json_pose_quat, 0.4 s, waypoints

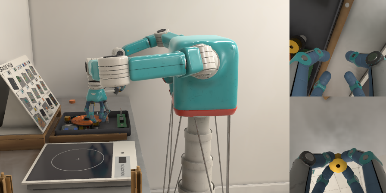R 409 -498 882, -1 0 -100, -79 -61 1, 20, tips 0 -15 123, 16 0 122, 0 18 122, -17 0 122. L 435 146 901, 0 0 -100, -95 30 0, 36, tips 0 25 123, 25 0 123, 0 -25 123, -24 0 123. Base. Camera 214 1383 1296, 2 -97 -24, -100 -2 0
{"right": {"position": [0.409, -0.498, 0.882], "rotation": [0.003, 0.897, -0.441, -0.003], "gripper": 0.020, "thumb": [0.000, -0.015, 0.123], "index": [0.016, 0.000, 0.122], "middle": [0.000, 0.018, 0.122], "ring": [-0.017, 0.000, 0.122]}, "left": {"position": [0.435, 0.146, 0.901], "rotation": [0.002, 0.593, -0.805, 0.000], "gripper": 0.036, "thumb": [0.000, 0.025, 0.123], "index": [0.025, 0.000, 0.123], "middle": [0.000, -0.025, 0.123], "ring": [-0.024, 0.000, 0.123]}, "base": [0.000, 0.000, 0.000]}

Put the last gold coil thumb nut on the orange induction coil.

{"right": {"position": [0.422, -0.430, 0.900], "rotation": [0.000, 0.980, -0.197, -0.004], "gripper": 0.006, "thumb": [0.000, 0.001, 0.113], "index": [-0.007, 0.000, 0.108], "middle": [0.000, -0.006, 0.108], "ring": [0.006, 0.000, 0.108]}, "left": {"position": [0.424, 0.180, 0.901], "rotation": [0.003, 0.599, -0.801, -0.001], "thumb": [0.000, 0.024, 0.123], "ring": [-0.025, 0.000, 0.123]}}
